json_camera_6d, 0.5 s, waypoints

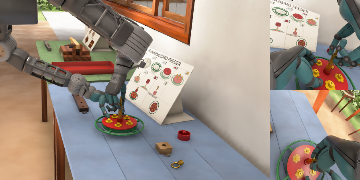R -65 64 1430, 11 84 53, -58 49 -65, 13, tips 14 29 125, 23 58 125, 7 56 126, -10 40 66. L -89 104 1492, 41 83 -39, -86 21 -46, 52, tips 16 -13 125, 24 -80 125, 6 -80 126, -10 -40 66. Base. Camera 640, 6 -94 -32
{"right": {"position": [-0.065, 0.064, 1.430], "rotation": [0.808, 0.238, -0.539, -0.579, 0.487, -0.654], "gripper": 0.013, "thumb": [0.014, 0.029, 0.125], "index": [0.023, 0.058, 0.125], "middle": [0.007, 0.056, 0.126], "ring": [-0.010, 0.040, 0.066]}, "left": {"position": [-0.089, 0.104, 1.492], "rotation": [0.302, -0.526, -0.795, -0.862, 0.206, -0.463], "gripper": 0.052, "thumb": [0.016, -0.013, 0.125], "index": [0.024, -0.080, 0.125], "middle": [0.006, -0.080, 0.126], "ring": [-0.010, -0.040, 0.066]}, "base": [0.000, 0.000, 0.000]}

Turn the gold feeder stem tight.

{"right": {"position": [-0.066, 0.064, 1.431], "rotation": [0.150, 0.333, -0.931, -0.964, 0.257, -0.064], "gripper": 0.000, "thumb": [0.016, 0.043, 0.122], "index": [0.023, 0.051, 0.124], "middle": [0.006, 0.051, 0.123], "ring": [-0.010, 0.040, 0.061]}, "left": {"position": [-0.097, 0.117, 1.494], "rotation": [0.309, -0.517, -0.798, -0.870, 0.185, -0.457], "gripper": 0.038, "thumb": [0.008, -0.015, 0.124], "index": [0.024, -0.081, 0.125], "middle": [0.003, -0.075, 0.125], "ring": [-0.010, -0.041, 0.066]}, "base": [0.000, -0.001, 0.000]}
